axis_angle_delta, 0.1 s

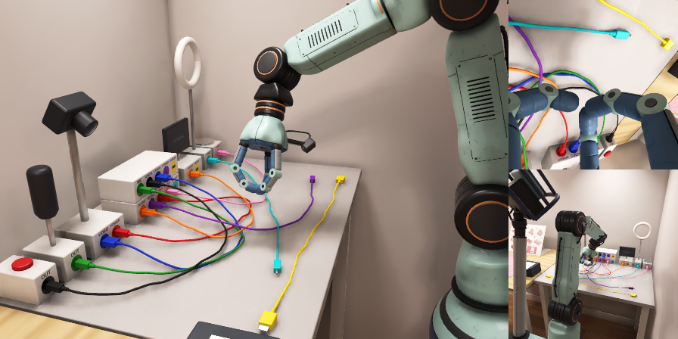R 403 97 108, 4 51 -86, 7 86 51, 8, tips 0 -24 131, 5 -3 131, -5 -3 131. Base. Camera 149 843 446, 30 -89 -35, -95 -32 -2

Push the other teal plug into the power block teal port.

position: -2.8 2.8 -2.5; rotation: 0.11 -0.02 0.99 9.6; gripper: 1.7; thumb: 0.0 1.0 -0.4; index: -1.3 -0.3 -1.5; middle: 1.3 -0.3 -1.5
base: 0.0 0.0 0.0
